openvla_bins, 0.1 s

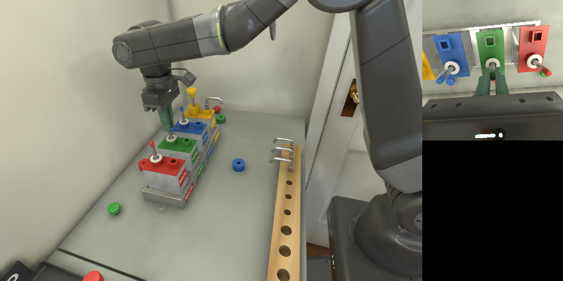R -120 -43 621, 7 79 61, -31 59 -74, 9. Base. Camera 516, -7 -79 -61

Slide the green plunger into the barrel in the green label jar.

128 126 127 128 128 128 0 128 128 128
